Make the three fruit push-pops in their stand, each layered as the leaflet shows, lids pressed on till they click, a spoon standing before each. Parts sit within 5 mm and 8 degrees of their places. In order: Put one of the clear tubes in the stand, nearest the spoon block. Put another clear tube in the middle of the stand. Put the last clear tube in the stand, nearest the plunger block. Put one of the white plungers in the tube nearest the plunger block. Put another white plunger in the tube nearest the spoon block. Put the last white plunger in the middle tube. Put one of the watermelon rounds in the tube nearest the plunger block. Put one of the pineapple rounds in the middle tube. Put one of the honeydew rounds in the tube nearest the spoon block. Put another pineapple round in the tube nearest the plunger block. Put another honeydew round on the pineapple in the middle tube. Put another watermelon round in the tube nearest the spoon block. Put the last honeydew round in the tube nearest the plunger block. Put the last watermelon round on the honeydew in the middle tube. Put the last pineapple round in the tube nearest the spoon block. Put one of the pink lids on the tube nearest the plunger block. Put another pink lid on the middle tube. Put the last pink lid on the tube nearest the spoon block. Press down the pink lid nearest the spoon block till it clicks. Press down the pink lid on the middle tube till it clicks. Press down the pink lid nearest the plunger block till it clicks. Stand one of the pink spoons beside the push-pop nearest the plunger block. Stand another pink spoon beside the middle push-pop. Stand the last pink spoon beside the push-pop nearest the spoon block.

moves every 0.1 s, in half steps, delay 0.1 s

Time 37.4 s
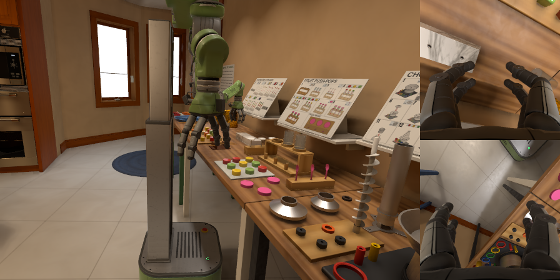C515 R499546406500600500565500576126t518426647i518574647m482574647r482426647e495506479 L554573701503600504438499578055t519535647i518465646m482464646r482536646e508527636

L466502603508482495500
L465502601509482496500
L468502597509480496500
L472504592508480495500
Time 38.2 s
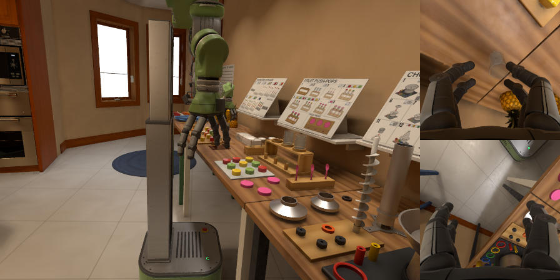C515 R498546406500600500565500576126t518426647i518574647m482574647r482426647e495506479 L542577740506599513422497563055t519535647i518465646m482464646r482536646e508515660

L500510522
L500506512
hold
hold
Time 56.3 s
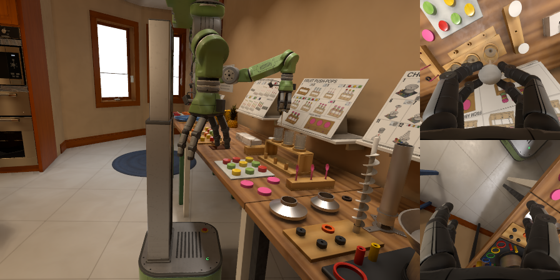C515 R499546406500600500565500576126t518426647i518574647m482574647r482426647e495507479 L598534565500600500514500599025t519521647i518480646m482479646r482521646e529493590

L493518504
L491542504
L491562504
L492570503
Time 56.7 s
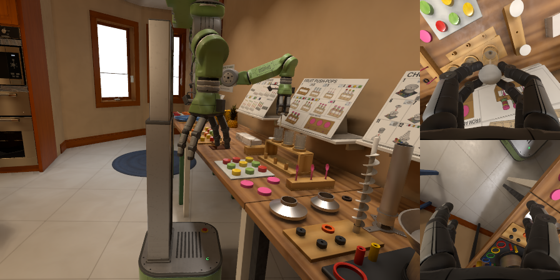C515 R499546406500600500565500576126t518426647i518574647m482574647r482426647e495507479 L597540566500600500514500599025t519521647i518480646m482479646r482521646e528497591

L494566502
L497556502t500495499i500508498m500507498r500493498
L497538502t500494498i500509497m500508497r500492497
L497520502t500496498i500507498m500506498r500494498
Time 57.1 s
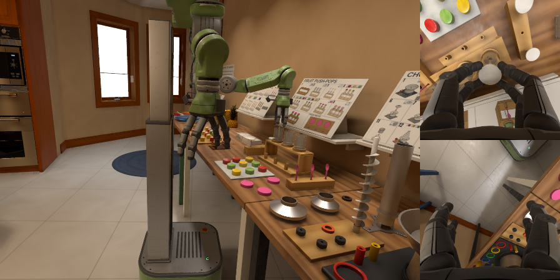C515 R499546406500600500565500576126t518426647i518574647m482574647r482426647e495507479 L597554566499600500514500599025t519520647i518480646m482479646r482521646e526505591

L497508502
Lt499496499
hold
hold
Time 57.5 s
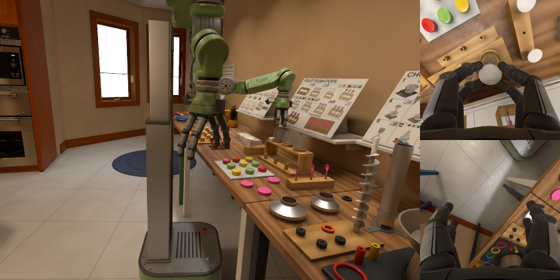C515 R499546406500600500565500576126t518426647i518574647m482574647r482426647e495507479 L597556566500600500514500599025t519521646i518480646m482479646r482521646e525507592

Lt500498499i500503499m500503499r500497499
Lt501500500i500501500m500501500r500499500
Lt500501500i500499500m500499500r500501500
Lt500501500i500498500m500498500r500502500
Lt500502500i500498500m500498500r500502500
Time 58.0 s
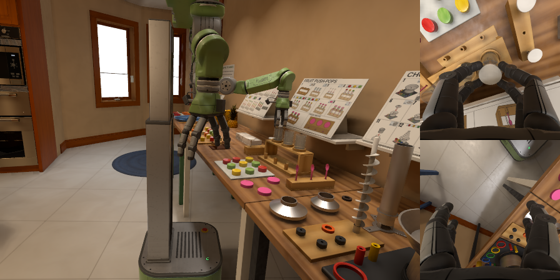C515 R499546406500600500565500576126t518426647i518574647m482574647r482426647e495507479 L597556566500600500514500599027t519522647i518479646m482479646r482522646e525507592

Lt500503500i500497500m500497500r500503500
Lt500506500i500494500m500494500r500505500
hold
Lt499503500i500496500r500503500
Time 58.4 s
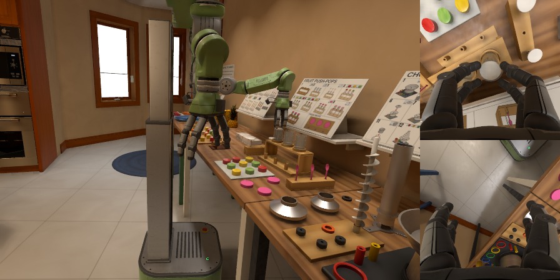C515 R499546406500600500565500576126t518426647i518574647m482574647r482426647e495507479 L597556566500600500514500599035t519526647i518475647m482475646r482525646e525507592

Lr500502500
hold
hold
L489478509t500502500i500498500m500498500r500502500
L477460520
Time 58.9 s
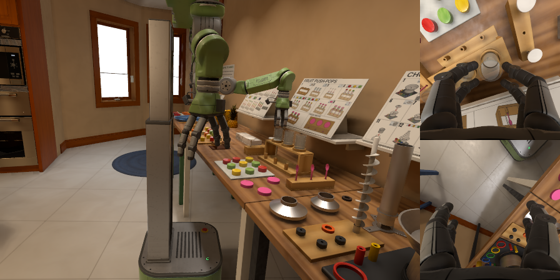C515 R499546406500600500565500576126t518426647i518574647m482574647r482426647e495507479 L596555566500600500514500599041t518529647i518471647m482471646r482529646e525507592

L453466538t500502500i500498500m500498500
L430482555
L422508563
L422530563501498502500
